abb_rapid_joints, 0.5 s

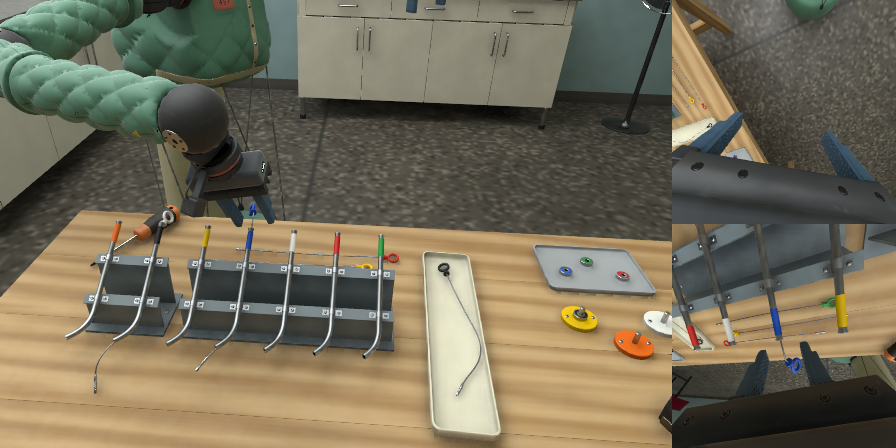R joints 75 64 -70 73 106 -90 -115, 841 -608 133, 0 42 -91, -85 -48 -22, 44. L joints 106 18 -88 84 -76 98 -113, 813 -66 384, 0 0 -100, 0 100 0, 110. Torso joints 639. Camera 1365 -1078 568, -51 67 -54, 79 62 2
T_ROB_R: MoveAbsJ [74.6,64.3,-70.5,72.6,106.5,-89.7,-114.7], vmax, fine, tool0;
T_ROB_R: g_MoveTo 44.0;
T_ROB_L: MoveAbsJ [106.4,18.5,-88.1,84.0,-75.6,98.2,-113.2], vmax, fine, tool0;
T_ROB_L: g_MoveTo 110.0;
Set_torso [638.8];

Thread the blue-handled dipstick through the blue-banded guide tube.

T_ROB_R: MoveAbsJ [81.8,60.0,-80.1,76.4,90.2,-104.2,-113.8], vmax, fine, tool0;
T_ROB_L: MoveAbsJ [106.4,18.4,-88.1,84.0,-75.6,98.3,-113.1], vmax, fine, tool0;
